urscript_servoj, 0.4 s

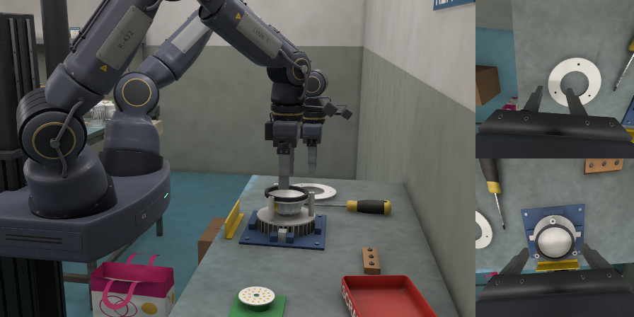R joints -31 46 0 90 -20 56 45, 457 22 121, 0 0 -100, 0 -100 0, 105. L joints 22 38 10 91 -33 51 6, 500 340 62, 1 0 -100, -1 -100 0, 47. Torso joints 505. Base. Camera 543 -1013 415, -17 95 -24, 98 18 0
servoj([-0.5495, 0.8111, -0.0070, 1.5629, -0.3541, 0.9797, 0.7775]) # right
rq_move(12) # right
servoj([0.3885, 0.6611, 0.1760, 1.5800, -0.5829, 0.8919, 0.1035]) # left
rq_move(146) # left
set_torso([0.505])
set_base([0.000, 0.000, 0.0000])

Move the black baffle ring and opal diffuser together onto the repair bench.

servoj([-0.5383, 0.8721, -0.0247, 1.5888, -0.3672, 0.8903, 0.7953]) # right
set_base([0.000, 0.000, 0.0001])
